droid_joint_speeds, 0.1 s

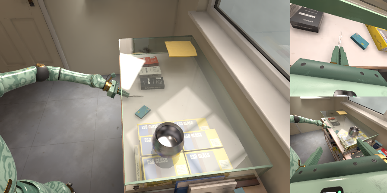R joints 17 105 18 128 -45 44 -61, 423 -204 1211, 45 80 -40, 89 -35 29, 110. L joints 47 62 -54 65 -54 16 -61, 642 505 798, 86 -17 -49, -16 -98 7, 3. Torso joints 264. Camera 653 -276 1606, 9 68 -73, 99 -12 1

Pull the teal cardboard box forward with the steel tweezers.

[0.02, -0.01, -0.01, 0.01, -0.01, 0.01, 0.01, 0.00, -0.21, 0.07, 0.04, 0.43, 0.38, -0.60, 0.66, 0.97, 0.000]
